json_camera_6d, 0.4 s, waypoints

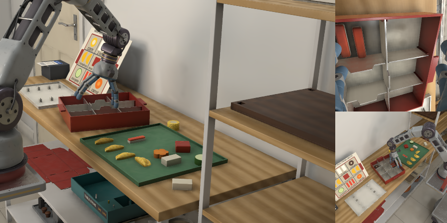R -269 -47 1859, -31 93 19, -87 -20 -44, 126, tips 18 -74 147, 18 74 147, -18 74 147, -18 -74 146. Base. Camera 657, 4 -95 -31
{"arm": {"position": [-0.269, -0.047, 1.859], "rotation": [0.370, 0.306, -0.877, -0.874, -0.205, -0.441], "gripper": 0.126, "thumb": [0.018, -0.074, 0.147], "index": [0.018, 0.074, 0.147], "middle": [-0.018, 0.074, 0.147], "ring": [-0.018, -0.074, 0.146]}, "base": [0.000, 0.000, 0.000]}

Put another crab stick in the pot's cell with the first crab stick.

{"arm": {"position": [-0.285, -0.004, 1.869], "rotation": [0.369, 0.302, -0.879, -0.841, -0.294, -0.454], "gripper": 0.126, "thumb": [0.018, -0.074, 0.147], "index": [0.018, 0.073, 0.147], "middle": [-0.018, 0.074, 0.147], "ring": [-0.018, -0.073, 0.147]}, "base": [0.000, 0.000, 0.000]}
